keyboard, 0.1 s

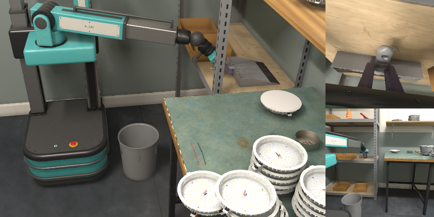R 360 984 1791, 69 72 11, -16 0 99, 23. Camera 1679, 1 57 82, 100 -1 0

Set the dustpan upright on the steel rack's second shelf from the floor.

> z24
